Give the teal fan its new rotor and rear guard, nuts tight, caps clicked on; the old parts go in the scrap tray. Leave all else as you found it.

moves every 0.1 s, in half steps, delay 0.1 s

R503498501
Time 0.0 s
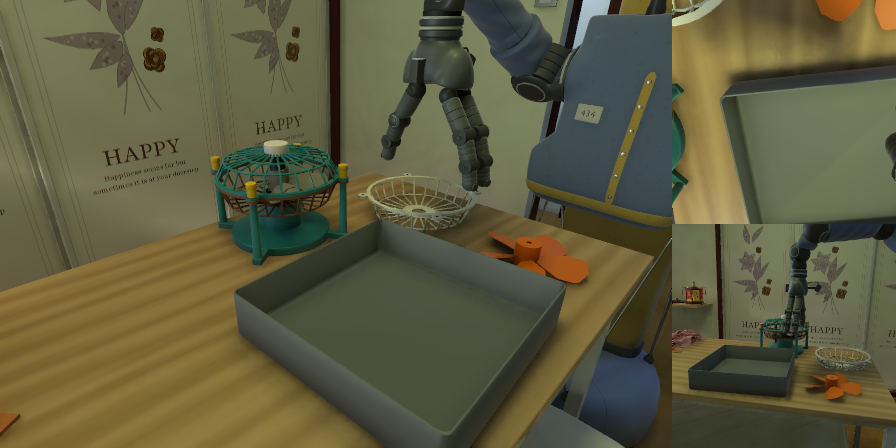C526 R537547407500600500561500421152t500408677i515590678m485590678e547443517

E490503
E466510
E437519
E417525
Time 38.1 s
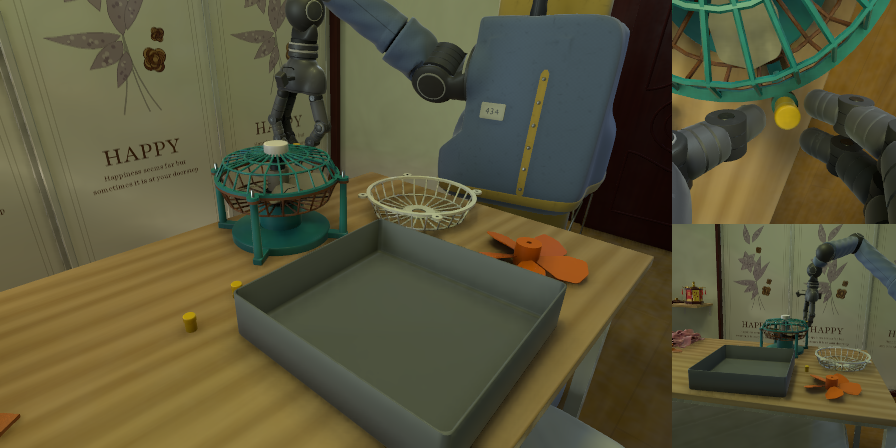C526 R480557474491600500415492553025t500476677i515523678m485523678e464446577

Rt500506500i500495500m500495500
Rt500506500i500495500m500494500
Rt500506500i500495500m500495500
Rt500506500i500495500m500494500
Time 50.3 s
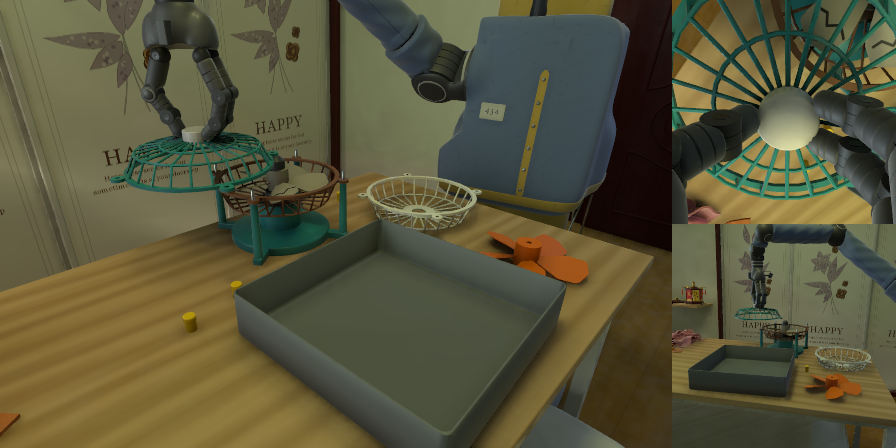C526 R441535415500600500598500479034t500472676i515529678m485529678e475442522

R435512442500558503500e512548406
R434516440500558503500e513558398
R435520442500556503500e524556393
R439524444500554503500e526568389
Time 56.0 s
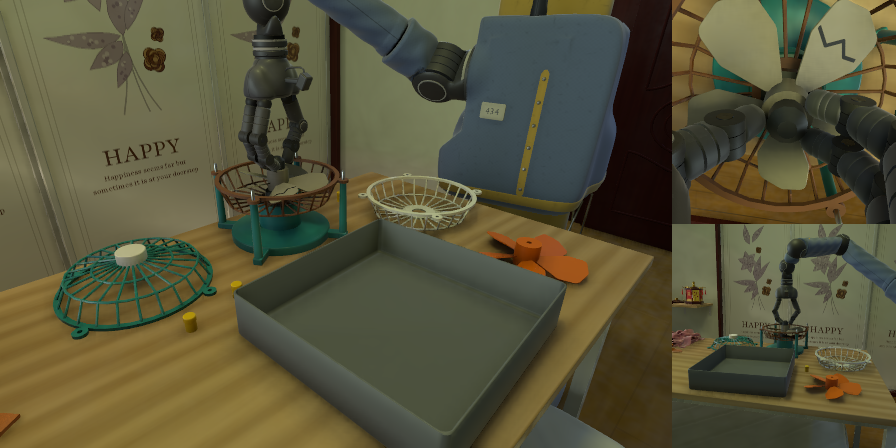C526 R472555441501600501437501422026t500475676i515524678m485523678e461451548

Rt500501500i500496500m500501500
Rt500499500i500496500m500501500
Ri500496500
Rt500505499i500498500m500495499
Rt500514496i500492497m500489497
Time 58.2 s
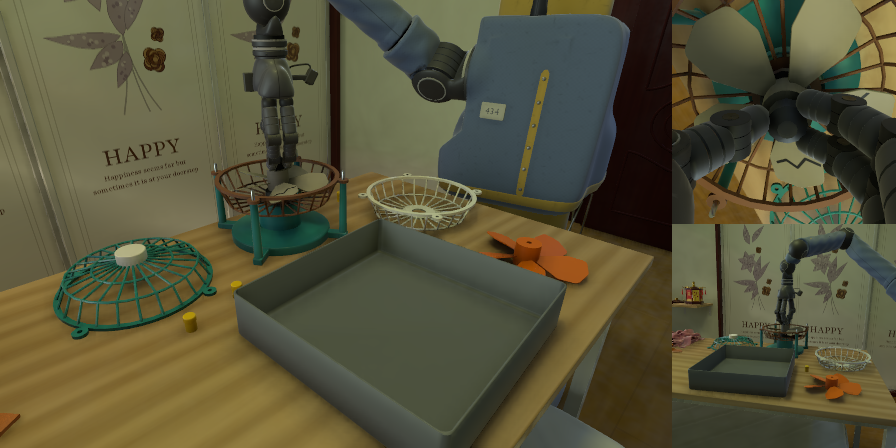C526 R472555442500600500543500410017t500479676i515518677m485520678e468442549

R500494497500398500500
R502494496498398501500e519478495
R502494496500398500500
R503494497500398500500e522478492
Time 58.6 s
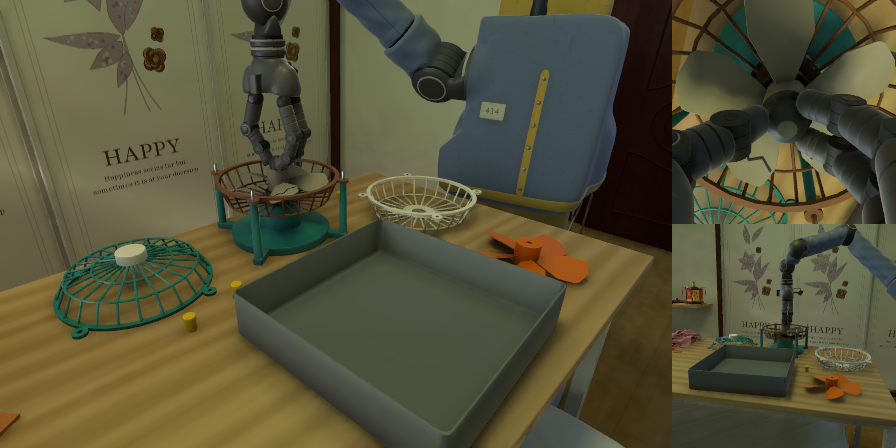C526 R471555441500600500592500461017t500479676i515518677m485520678e472437548

R505494496500398500500
R505494496498398501500
R505494496500398500500
R506494498500398500500e509492495
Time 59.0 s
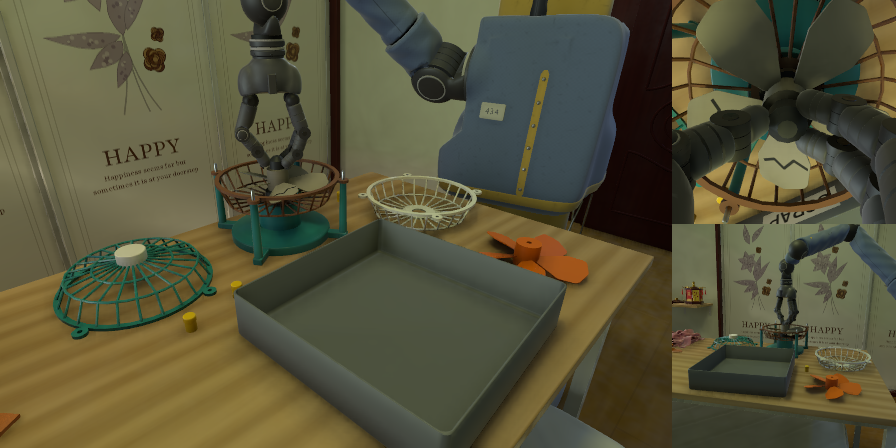C526 R471555441500600500595500532017t500479676i515518677m485520678e476433547

R506494498500398500500e502500496
R506494498500398500500e497504500
R507494499500398500500e497502497
R507494499500398500500e497502497
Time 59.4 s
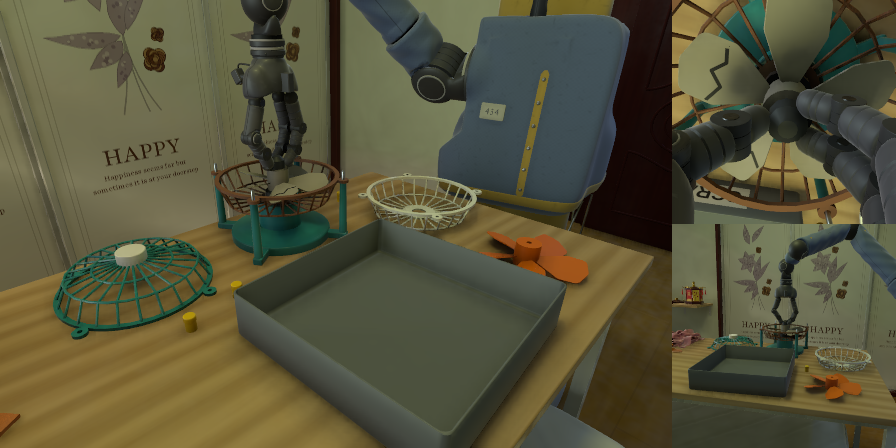C526 R471555440500600500550500587017t500479676i515518677m485520678e478431546

R507494499500398500500e497502497
R506494501500398500500e496504498
R507494502500398500500e496504498
R507494502500398500500e497504500
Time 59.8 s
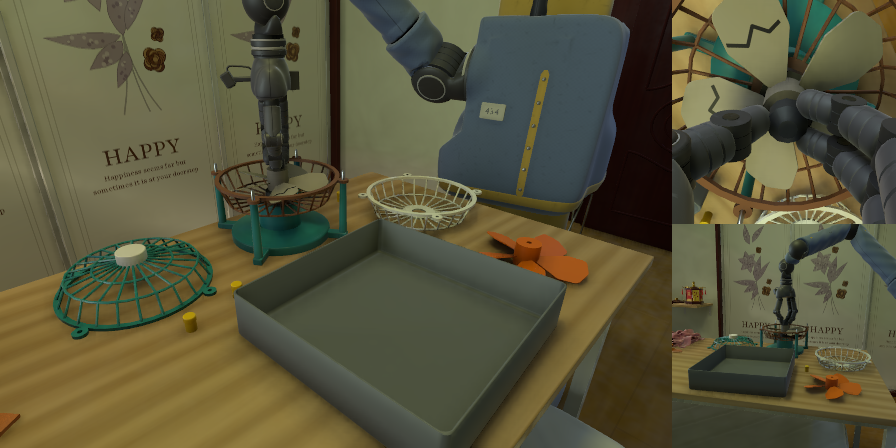C526 R472555440499600500479500598017t500479676i515518677m485520678e478431546

R505494503500398500500e499504498
R505494503500398500500e496504498
R505494503502400499500e496504498
R504494502502400499500e496504498
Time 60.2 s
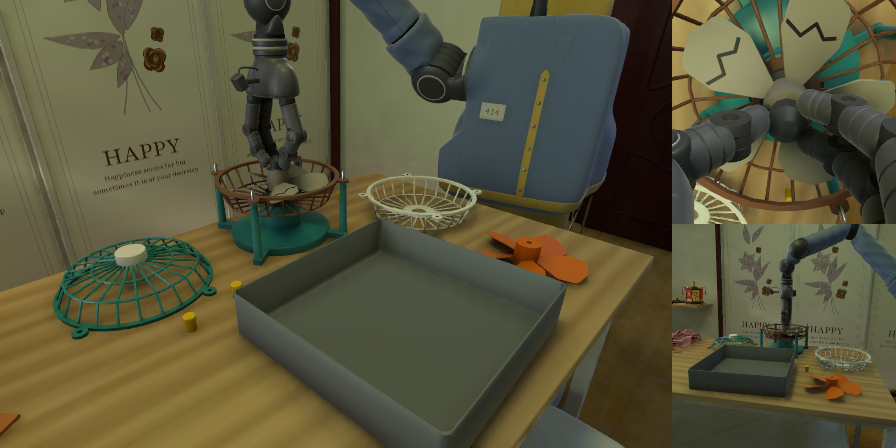C526 R472554440499600500419500559017t500479676i515518677m485520678e478431547

R503494503500410500500e478520502
R503494503500426500500t500522490i500485494m500483493e458542505
R501494502500456500500t500509497i500494498m500493498e457546504
Rt500499500i500501500m500501500e471534503
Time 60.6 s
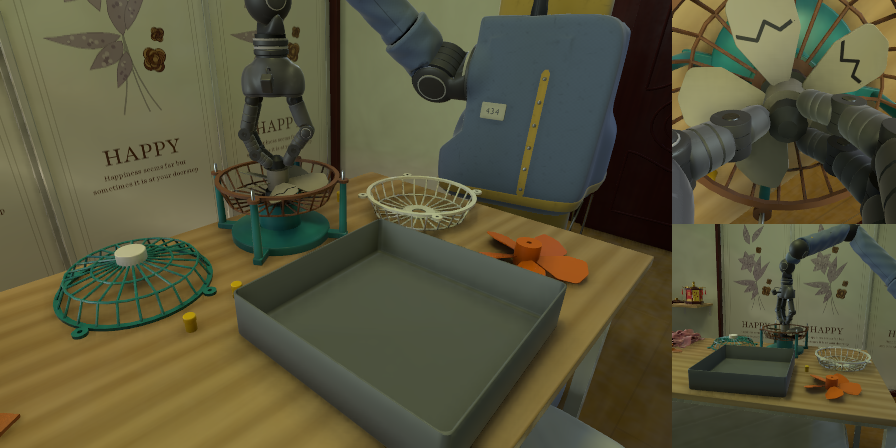C526 R472554440500600500400500500018t500479676i515518677m485520678e474434547

R503494500500498500500t500498500i500502500m500502500
R503494500t500498500i500503500m500503500
Rt500497500i500504500m500504500
hold
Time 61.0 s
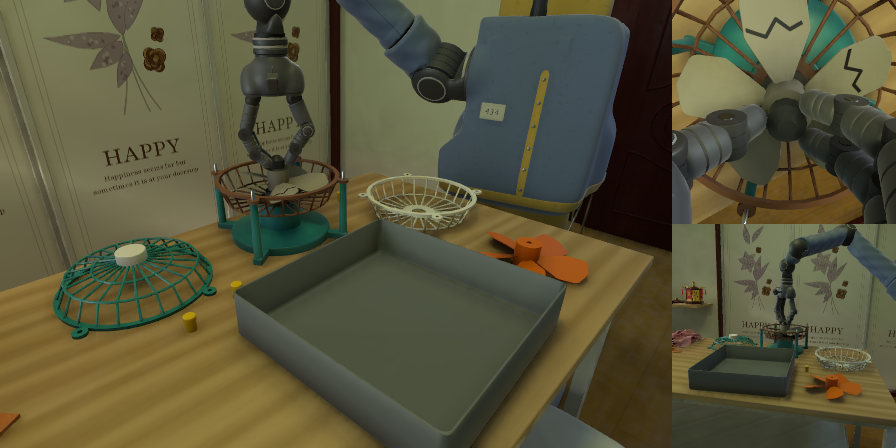C526 R472554441500600500400500492023t500476677i515520678m485523678e471438548

Ri500503500
R503498500500502500500i500503500e490510498
R503498500500522500500t500499500e478524498
R503500500500548500500
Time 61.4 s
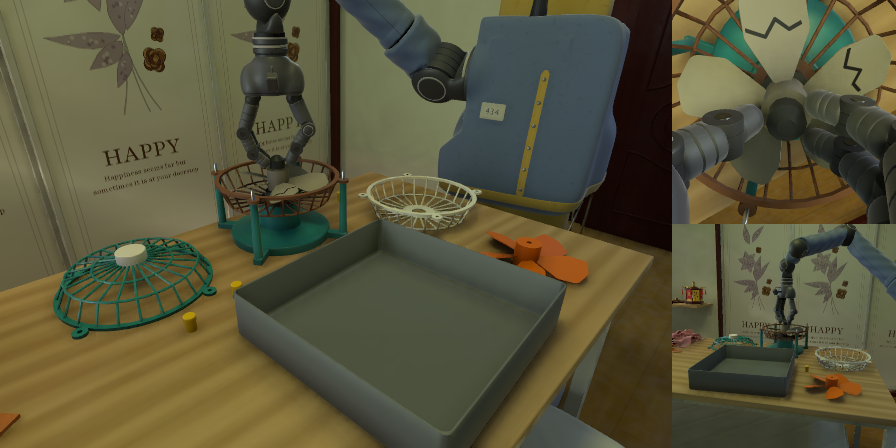C526 R472554441500600500400500494029t500473677i515524678m485526678e471439548

R503500500500574500500
R503498500501592502500
R503496500501598502500
R502498499500600500500e485522497
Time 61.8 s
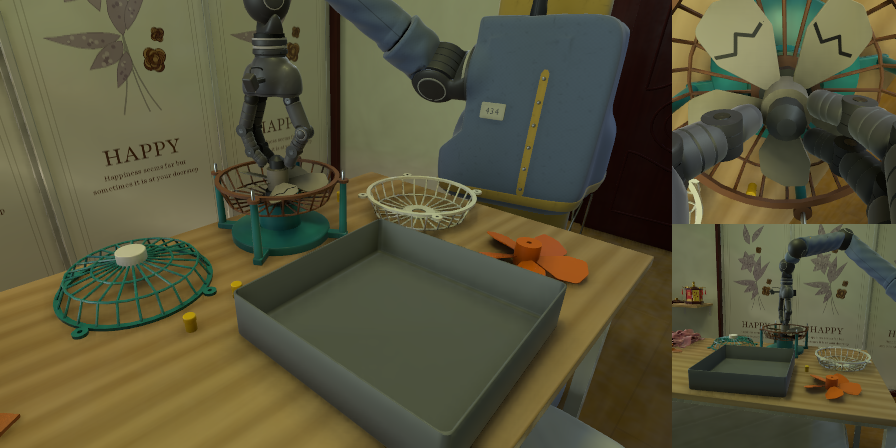C526 R472554440500600500412500548030t500473677i515525678m485526678e466444548

R500498500500600500500
R503498500498600501500
R503496500500600503500e486522498
R501496502501600502500
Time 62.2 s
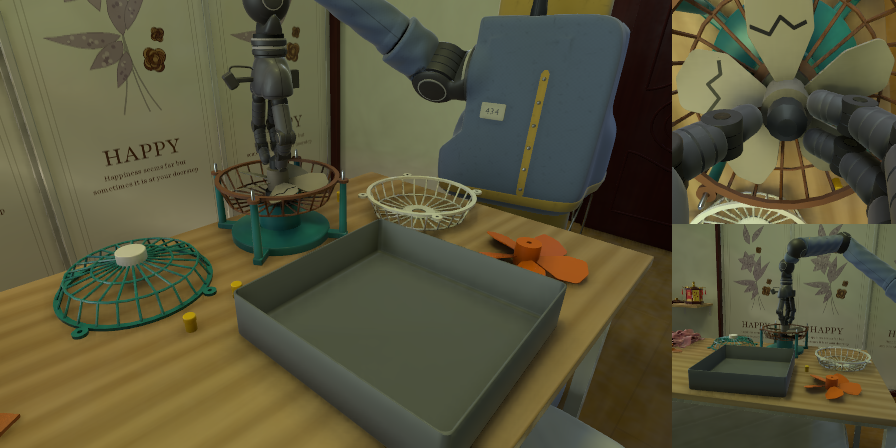C526 R472554440500600500465500594030t500473677i515525678m485526678e463448548

R503496500500600500500e487518497
R500498500500600500500
R501496502500600500500
R501498502500600500500e486520498
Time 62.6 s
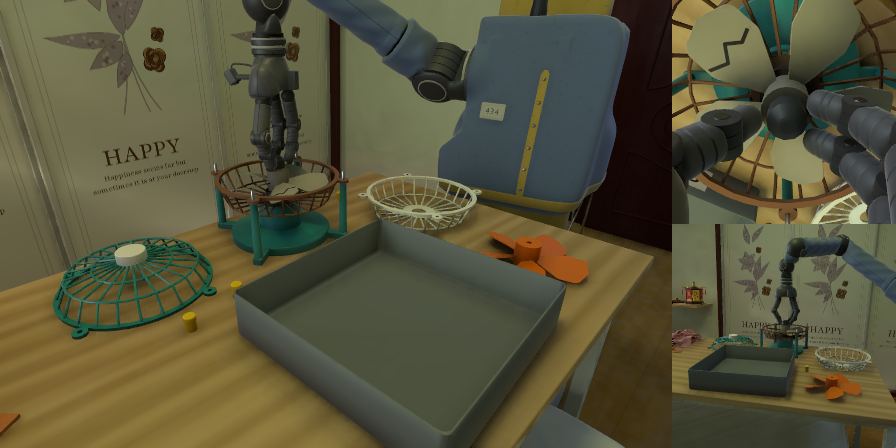C526 R472554440500600500536500593030t500473677i515525678m485526678e461451548

R501498502500600503500
R501496502501600502500
R504496502500600500500e489520499
R503498500500600500500
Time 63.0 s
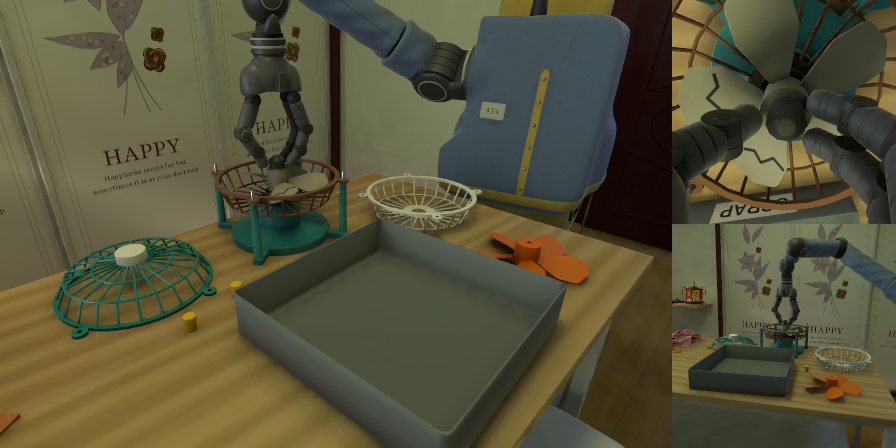C526 R471554441500600500589500546030t500473677i515525678m485526678e458455548

R503498503500600500500e490516500
R503498503500600500500
R503496503500598503500e496508501
R504496502500594503500e500502500
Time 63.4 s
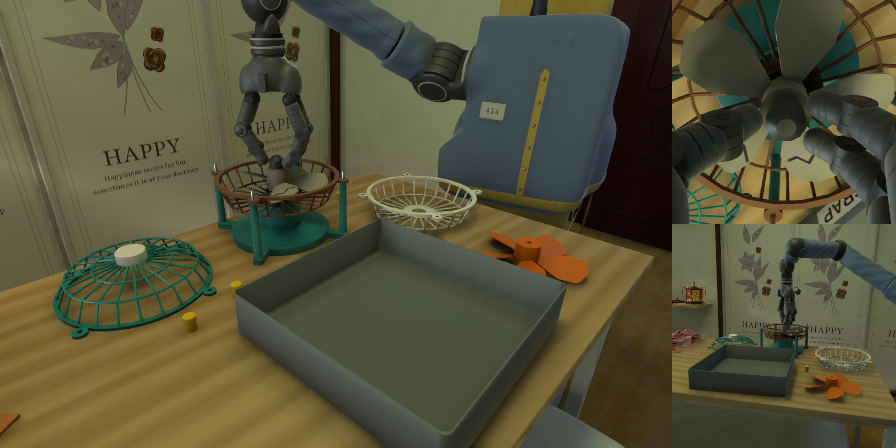C526 R471554441500600500597500476030t500473677i515525678m485526678e456458548

R506496501500592500500
R506496501500592500500e498502501
R503498500500592500500e510484502
R504496502500594500500e507488502
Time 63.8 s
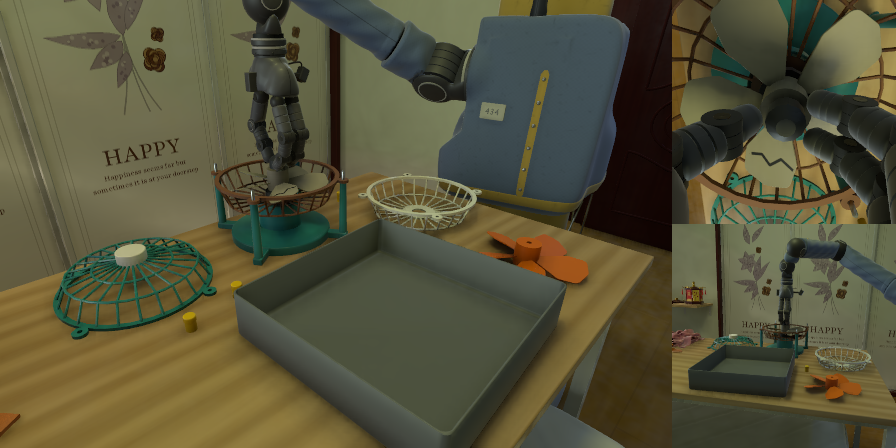C526 R472554441500600500561500421030t500473677i515525678m485526678e456458548

R504496502500596500500
R504498502500598500500t500505500i500496501m500494500e489518499
R503500500498596501500
R504496499500594503500t500505500i500496500m500494500e496506498
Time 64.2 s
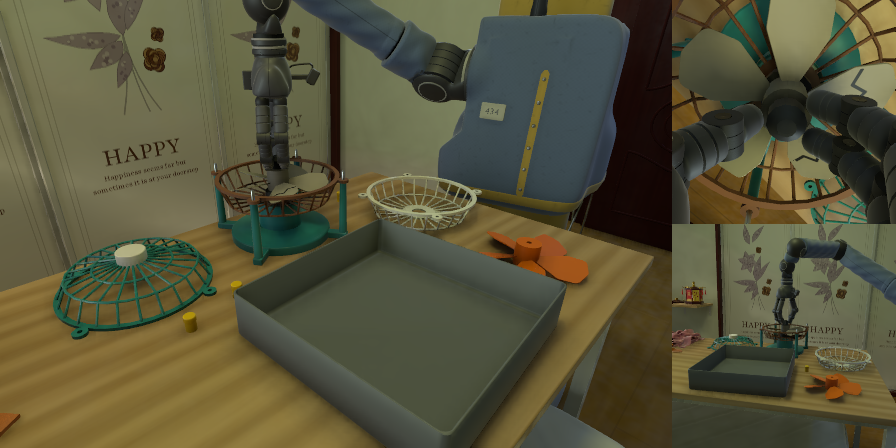C526 R472554441500600500497500400026t500475677i515524678m485523678e457457548

R504496499500584500500t500501500i500494500m500494500e502498496
R506496498500572500500i500494500m500499500
R504496499500546500500t500500499i500498500m500499499
R503498500500520500500t500507498i500498499m500494498
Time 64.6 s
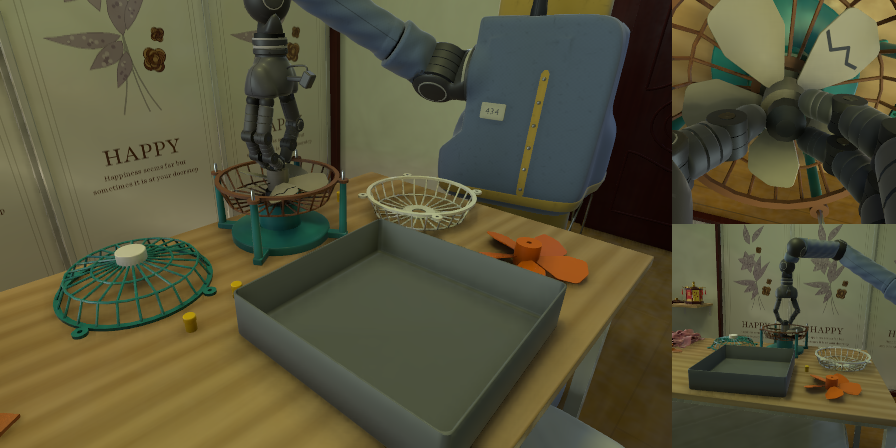C526 R472554441500600500443500418022t500476677i515519679m485521679e457457548

Rt500513496i500495497m500488496
Rt500514495i500494497
R501496502500482500500
R501496502500458500500t500512496e504494502
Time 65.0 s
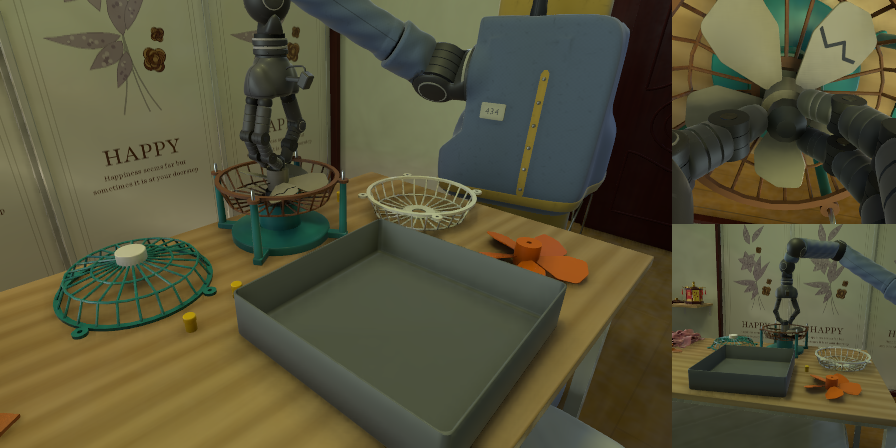C526 R472554441500600500441500419019t500478677i515518678m485520679e456458548

R501496502500430500500i500493498m500488496
R501496502500412500500t500514495i500492497e507488502
R501496502500402500500t500516494i500491497m500486495
R501496502500400500500e507488502
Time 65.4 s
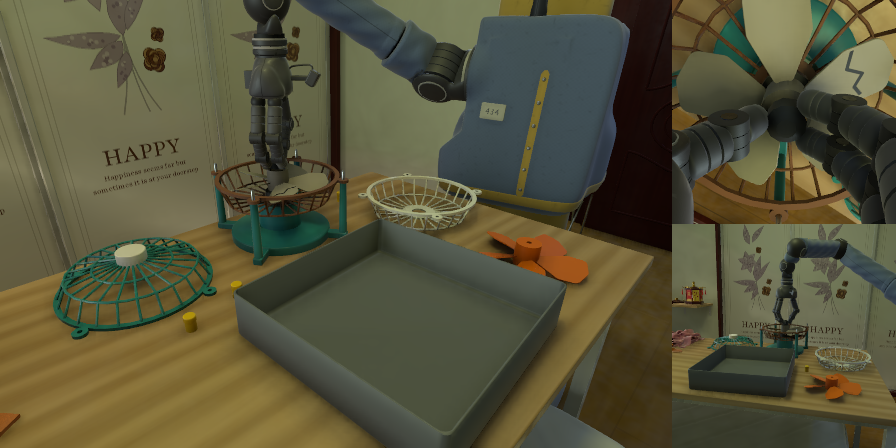C526 R472554441500600500489500401019t500478677i515518678m485520679e458456548

R500496500500400500500i500490497m500485495
R500496500500400500500e508486501
R502496499500398500500
R502496499500400500500e512484498
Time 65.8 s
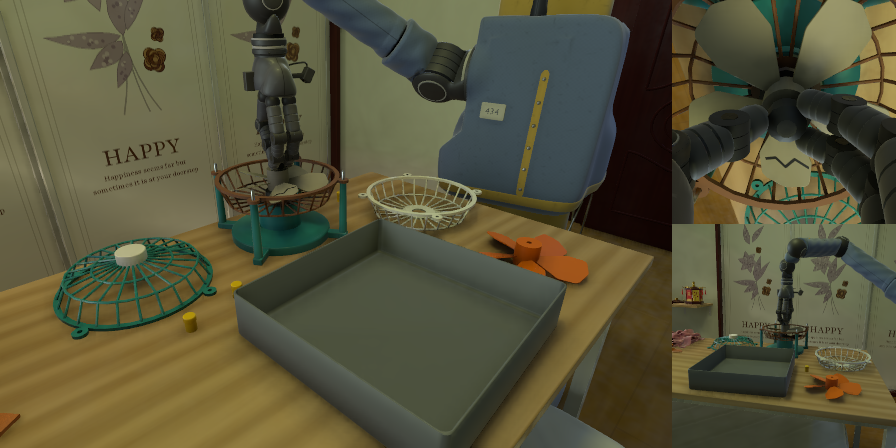C526 R472554441500600500557500418019t500478676i515518678m485520679e459453549

R502496499500400500500
R502496499500400500500
R502496499500400500500e510484497
R503496497500400500500
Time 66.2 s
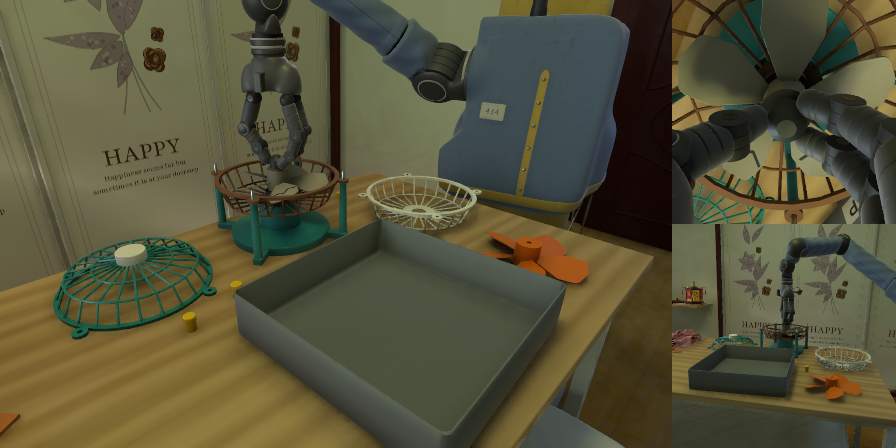C526 R471554441500600500597500476019t500478676i515518678m485520679e461450549

R503496497500400500500e515482496
R503496497500398500500
R503496497500398500500e515482496
R504496499500400500500
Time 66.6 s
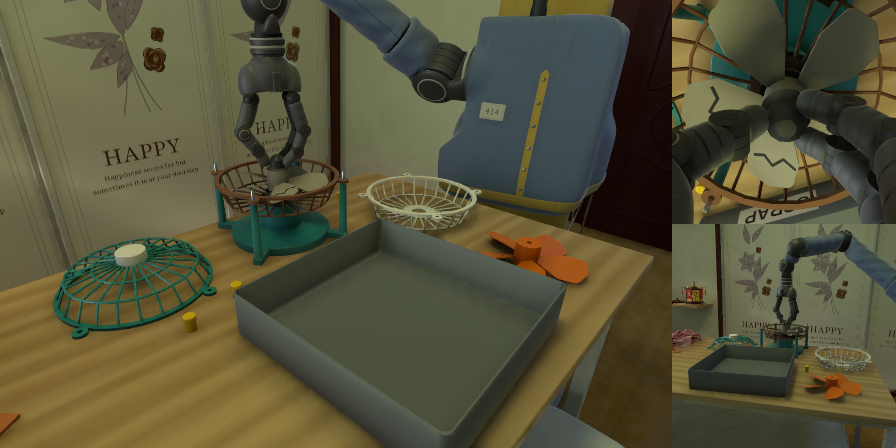C526 R471554441500600500588500547019t500478676i515518678m485520679e465446548

R506496498500400500500e515480496
R506496498500400500500
R507496499500400500500e517480496
R506496501500398500500
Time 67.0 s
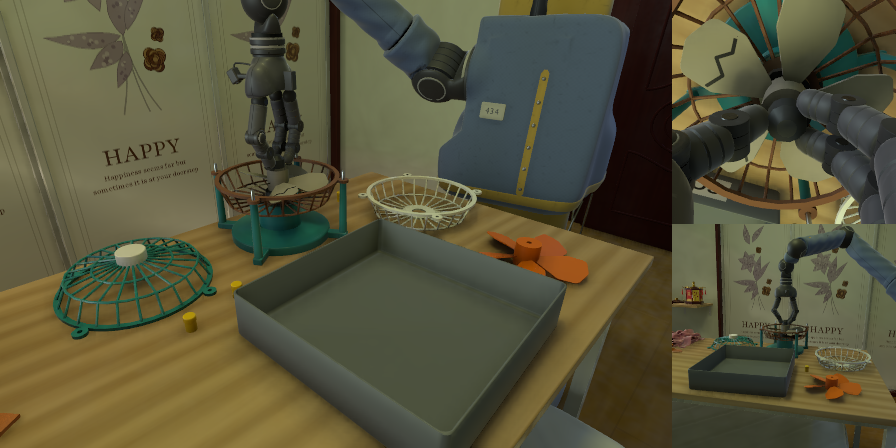C526 R471554440500600501536499593019t500478676i515518678m485520679e468441547

R506496501500396500500e519480498
R506496501500394500500
R506496501499394498500e519480498
R506496501499396498500
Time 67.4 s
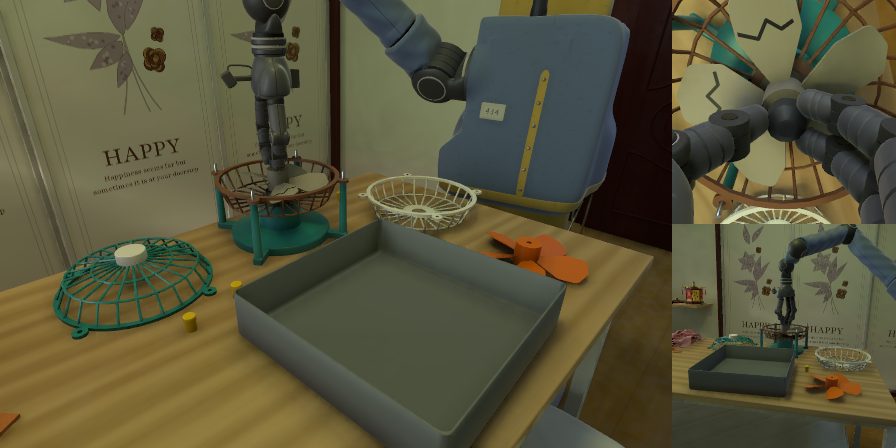C526 R472554440500600501462499593019t500478676i515518678m485520679e473436547

R507496502500396500500
R505496503500396500500
R505496503500398500500
R505496503500406500500e496504501
